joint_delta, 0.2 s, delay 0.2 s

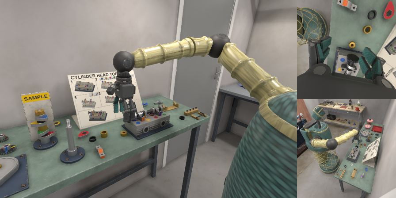R joints 120 20 73 104 117 78 -8, 647 92 136, 0 0 -100, 100 -9 0, 89. Torso joints 534. Base. Camera 90 432 456, 71 -61 -35, -64 -77 5

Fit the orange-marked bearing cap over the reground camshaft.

R486408508455505476563500 B500500500
